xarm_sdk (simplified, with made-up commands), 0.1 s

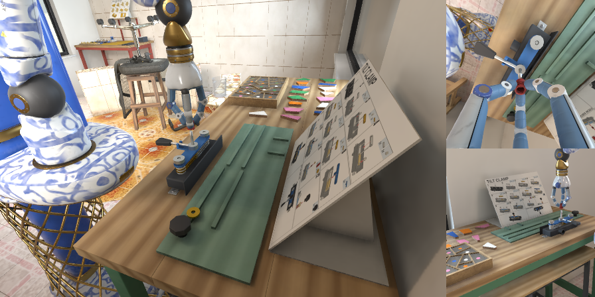R 410 124 999, 0 0 -100, 100 0 0, 15, tips 0 -16 146, 14 8 146, -14 8 146. Base. Camera 704 -356 1246, -34 79 -52, 93 36 -6
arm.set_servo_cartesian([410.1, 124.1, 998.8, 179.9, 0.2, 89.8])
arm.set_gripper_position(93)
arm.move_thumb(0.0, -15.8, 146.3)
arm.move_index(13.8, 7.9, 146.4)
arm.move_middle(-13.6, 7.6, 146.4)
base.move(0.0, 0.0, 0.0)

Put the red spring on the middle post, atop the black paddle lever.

arm.set_servo_cartesian([405.8, 129.1, 996.7, 179.9, 0.2, 89.8])
arm.set_gripper_position(6)
arm.move_thumb(0.0, -9.3, 143.6)
arm.move_index(4.7, 3.0, 141.9)
arm.move_middle(-4.6, 3.0, 142.1)
